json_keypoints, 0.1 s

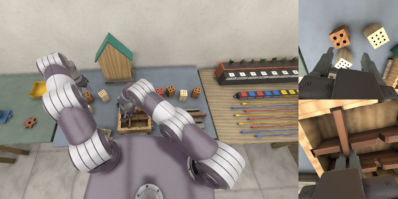R 357 180 879, 0 -1 -100, 16 -99 1, 11. L 462 493 977, 0 0 -100, -1 -100 0, 65. Base. Camera 9 11 1751, 49 5 -87, 11 -99 0
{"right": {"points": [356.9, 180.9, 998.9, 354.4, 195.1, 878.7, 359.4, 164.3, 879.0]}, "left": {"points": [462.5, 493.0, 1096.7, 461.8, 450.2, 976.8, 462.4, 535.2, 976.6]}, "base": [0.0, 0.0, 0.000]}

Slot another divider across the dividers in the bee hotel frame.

{"right": {"points": [356.9, 180.7, 998.9, 353.2, 201.2, 878.6, 360.4, 157.7, 879.1]}, "left": {"points": [462.3, 492.5, 1096.9, 461.8, 449.9, 976.9, 462.5, 534.9, 976.9]}, "base": [0.0, 0.1, 0.000]}
